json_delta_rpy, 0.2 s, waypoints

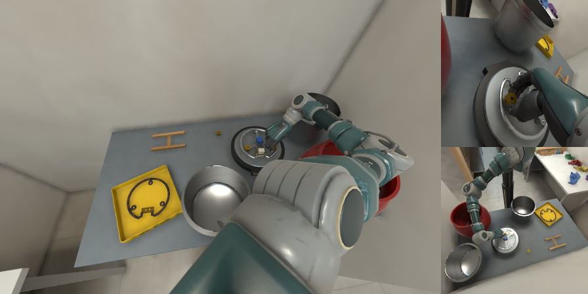R 204 -546 100, 1 0 -100, 27 96 0, 18, tips 12 30 124, 24 64 125, 7 61 125, -10 40 62, -21 39 56. Base. Head -48 56. Camera 99 -61 734, 37 -41 -83, -74 -67 0

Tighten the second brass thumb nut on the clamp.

{"arm": {"position": {"x": -2.9, "y": 0.9, "z": -0.8}, "rotation": {"roll": 0.0, "pitch": 0.1, "yaw": -29.0}, "grip": 0.02, "thumb": {"thumb_x": 7.0, "thumb_y": 21.0, "thumb_z": -7.0}, "index": {"index_x": -2.0, "index_y": -9.8, "index_z": -3.9}, "middle": {"middle_x": -1.0, "middle_y": -8.0, "middle_z": -4.0}, "ring": {"ring_x": 0.0, "ring_y": 0.0, "ring_z": -3.0}, "little": {"little_x": 0.5, "little_y": 0.7, "little_z": -1.4}}, "base": {"forward": -0.1, "left": 0.1, "turn_left": 0.0}, "head": {"pan": 0.1, "tilt": 0.0}}
